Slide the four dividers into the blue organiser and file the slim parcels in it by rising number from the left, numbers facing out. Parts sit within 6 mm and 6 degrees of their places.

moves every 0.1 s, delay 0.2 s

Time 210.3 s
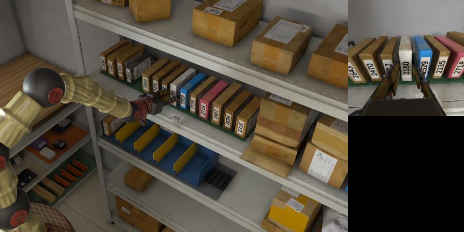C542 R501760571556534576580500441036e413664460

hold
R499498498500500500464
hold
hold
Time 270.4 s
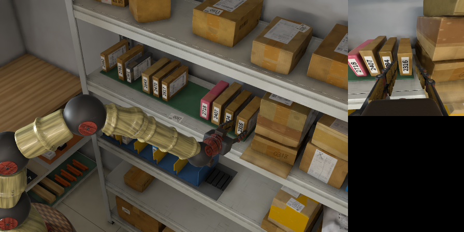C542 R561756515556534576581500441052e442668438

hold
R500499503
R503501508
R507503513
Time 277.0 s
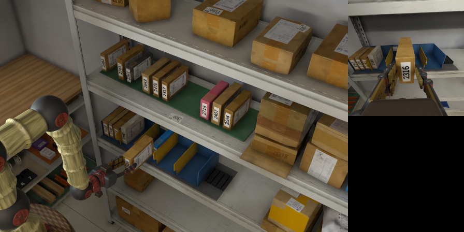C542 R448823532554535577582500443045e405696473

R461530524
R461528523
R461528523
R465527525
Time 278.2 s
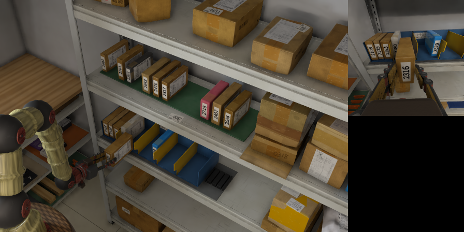C542 R425848563553536577582500443045e386720494

hold
hold
R502498499
R503498498
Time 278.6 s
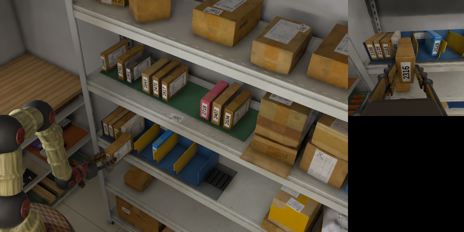C542 R425848563553535577582500443045e386720494

hold
hold
hold
R505499508501499499500
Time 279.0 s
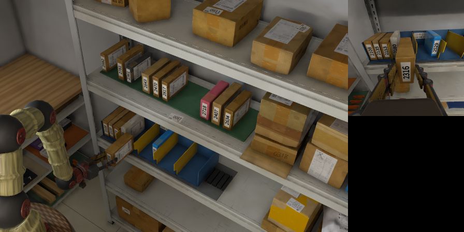C542 R425848563553535577582500443045e387720494

R511500517
R516501526501499500500
R518501529
R518501531
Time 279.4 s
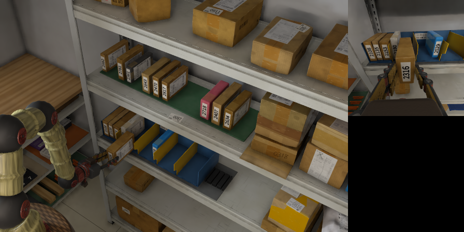C542 R428849568553535578583499444045e390722496

R517501531
R517501532
R517501531
R515501525
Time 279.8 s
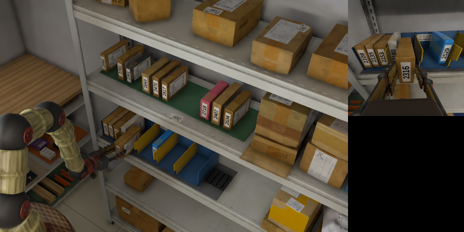C542 R436851582552535578583500444045e394726500

R512502519500500500510
R506500510500500500505
hold
hold
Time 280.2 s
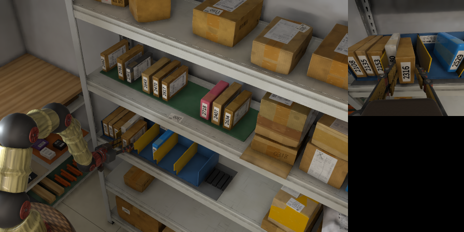C542 R442852592553535578583500444045e397730502

hold
hold
R500498498
R496498491
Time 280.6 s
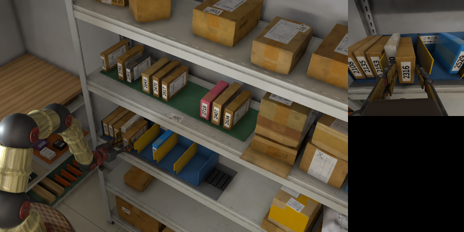C542 R442853592552535578583500444050e397730502

R491498484
R490497481
R492498482500501500500
R496498489
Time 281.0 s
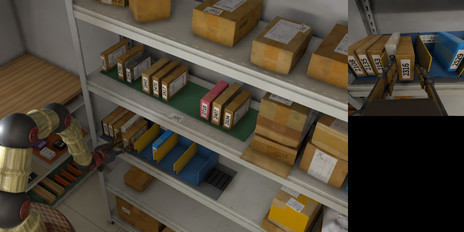C542 R440852588552535578583500444050e396728501

hold
hold
R501499498500501500460
R500498498500501500460
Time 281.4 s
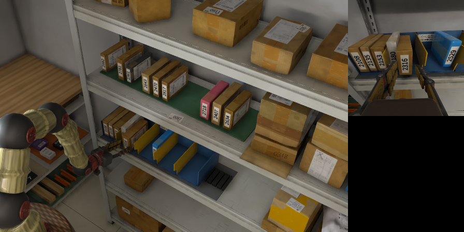C542 R438852585553535577582500443050e395728501

R500498498500500500460
hold
R501498498501500500460
R500498499501500500462
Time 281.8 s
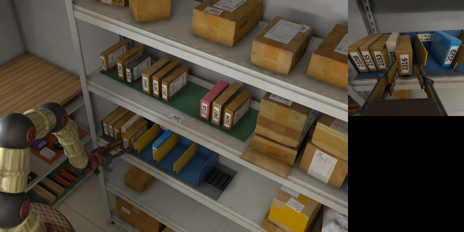C542 R438852585553535577582499443041e395728501

hold
hold
hold
hold
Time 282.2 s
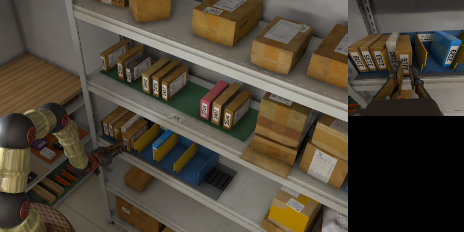C542 R438853585553535577582500443002e394728501

hold
hold
hold
hold
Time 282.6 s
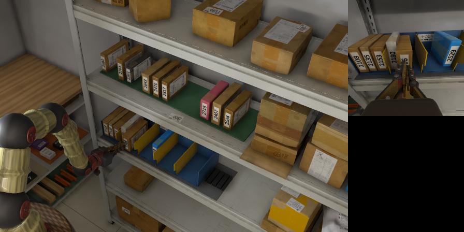C542 R438852585553535577582500443000e394728501

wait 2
R503498503
R507498508
R510498513
R511498515
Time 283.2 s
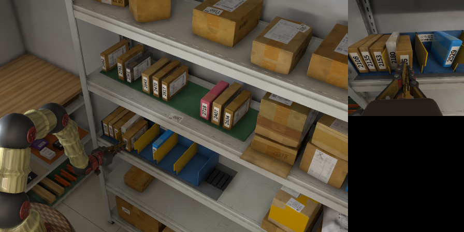C542 R440853587553535577582500443000e395729501

R510498513
R507498508
R503497503
R500496499
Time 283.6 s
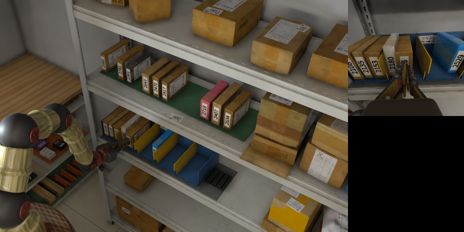C542 R443853592553535577582500443000e397730503

R494495490
R488493480500500500540
R483485471500500500540
R483475468500500500540
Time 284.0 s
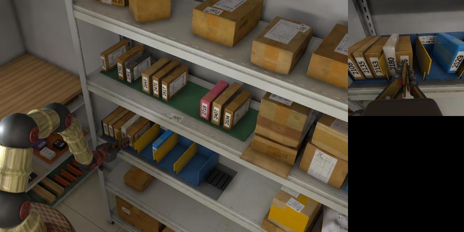C542 R441851589553535577582500443000e396728502

R492461475500500500540
R504451486500501500540
R511446493501501500540
R511446495500501499533
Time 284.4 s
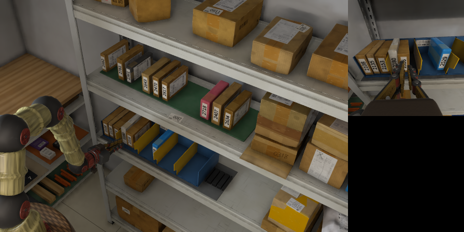C542 R437837579553535577582500443015e394712495

R510445495500501499500
R510444494
R511444493501501500500
R511444494
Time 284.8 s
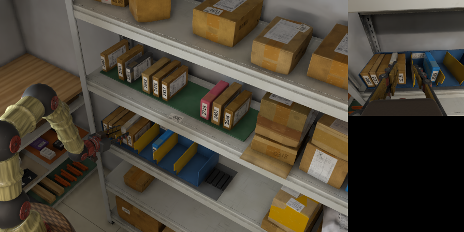C542 R441815577554535577582500443048e394693486

R511445494
R511445494500501500500
R511444494
R510444494
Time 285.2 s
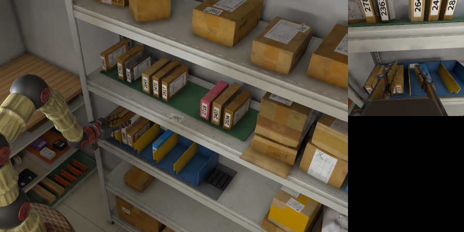C542 R446790574554535576581500442048e393676473

R511444494501501499500e494471469
R512444494501502500500e494476468
R514445498
R516450504500501500500
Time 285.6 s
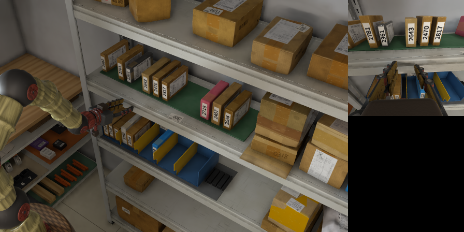C542 R450767572555534576581500441048e391663459

R523466517
R527482528
R525494529
R518498522
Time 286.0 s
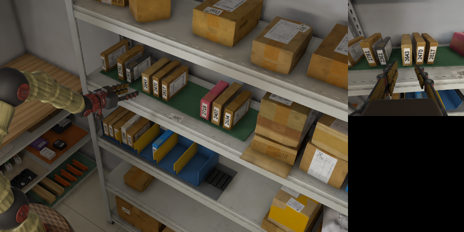C542 R460755581556535575580500440048e392659457

R508498509
hold
hold
R500498497
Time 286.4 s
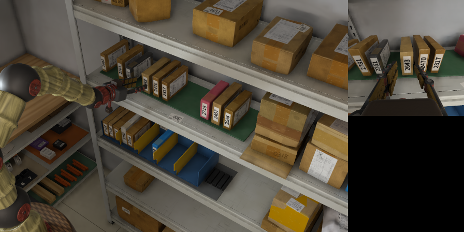C542 R463756586556535575580500440048e395661461

hold
hold
R501500500
R501499499
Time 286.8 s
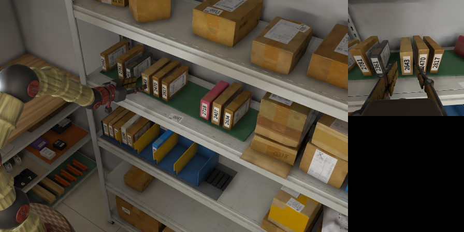C542 R463756585556534575580500440048e395661461

R501499499
R501498498
hold
hold
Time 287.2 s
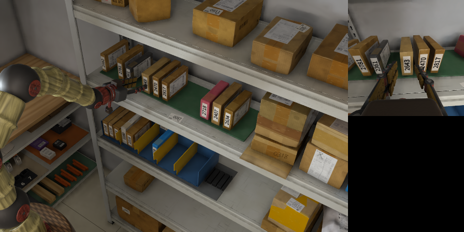C542 R464756586556534575580500440048e395661462

R505501504
R510503510
R513505514
R512505514
R511504512
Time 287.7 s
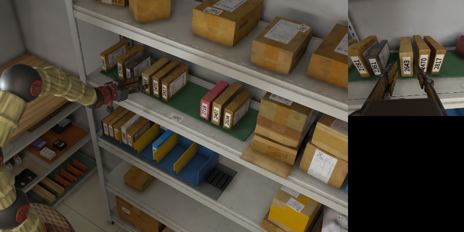C542 R466757589556534575580500440048e397663466

R509502510
R505500505
hold
hold
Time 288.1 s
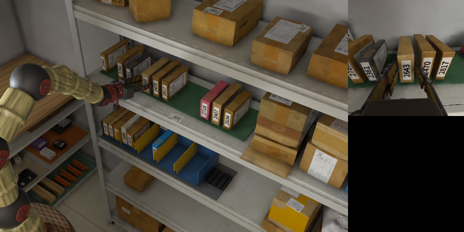C542 R471760595556534575580500440048e400666470

R500498498500500500460
R501498498500500500460
R501498499500500500460
hold
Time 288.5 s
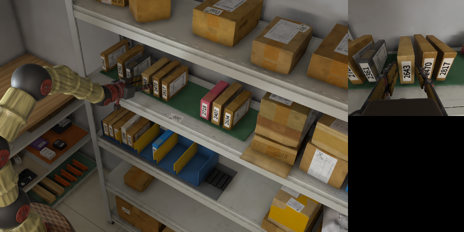C542 R471760595556534575580500440048e400666470

hold
R500498498500500500460
R500498498500500500460
R500498498501500500490
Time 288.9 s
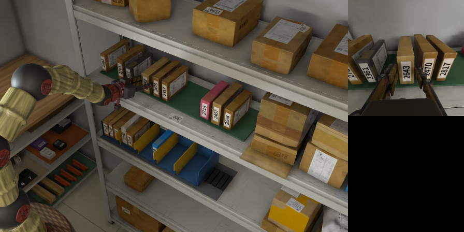C542 R471760595556534575580500440041e400666470

R500498498501500500490
R500498498500500500490
R499498497
R493495489
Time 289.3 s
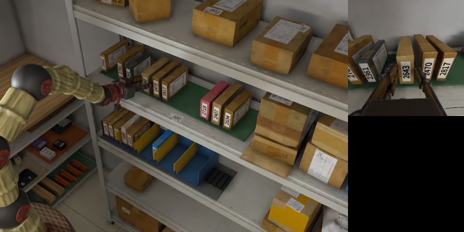C542 R471760595556534575580500440041e400666470

R486492478
R477490466
R471490458
R468493454
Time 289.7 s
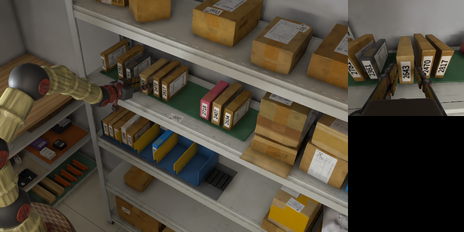C542 R467759590556535575580500440041e396662463

R469493455
R469495455
R469495455
R469495454500499500500
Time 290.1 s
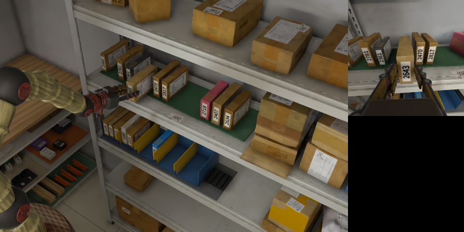C542 R453756571556534575580500440041e388656448

R470497453500498500500
R473503453500498500500
R479513455500498500500
R495528464
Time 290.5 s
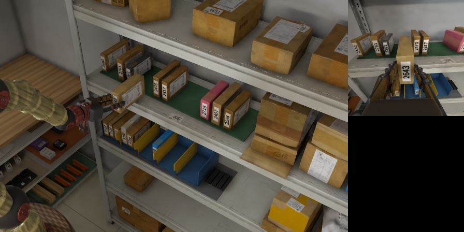C542 R438756549554535576582500442041e381651432

R510541475
R519549482
R521550484
R520549483
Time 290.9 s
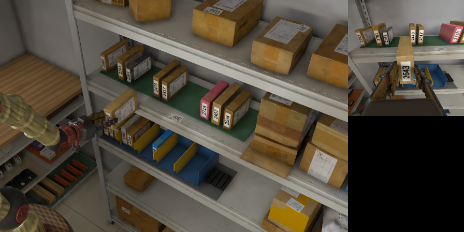C542 R439772538553535577583500444041e384657435

R519547482
R519547482
R520548483
R521549483
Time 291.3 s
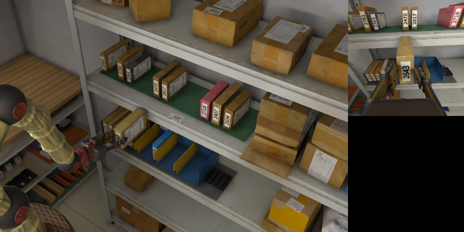C542 R447791533553535577583500444041e394670448

R521548484
R521548484
R520548483
R520548483
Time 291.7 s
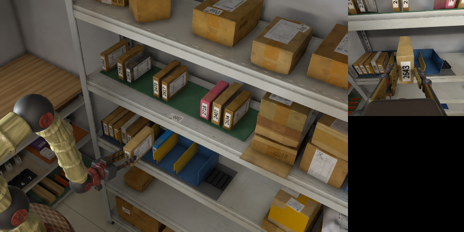C542 R455812526553535577583500444041e408688457

R520548483
R520547484
R519545485
R516536487499501499500
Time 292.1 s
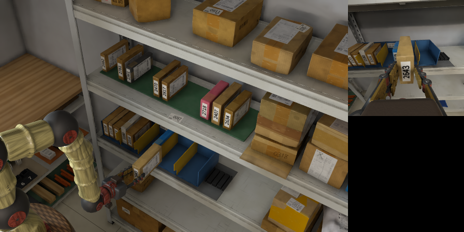C542 R464833520553535577583501444041e421708459

R512525490e523526506
R506511494e517514507
hold
hold
